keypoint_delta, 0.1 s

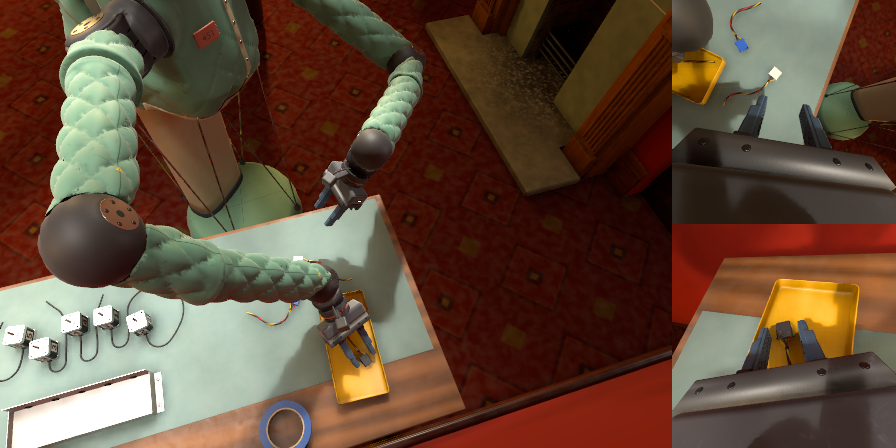R 68 1012 195, 49 60 -64, -80 0 -60, 38. L -21 886 508, -49 83 -27, -44 3 90, 46. Camera 1031, 0 88 47, 100 -1 0

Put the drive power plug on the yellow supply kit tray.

R500500500 L500500500
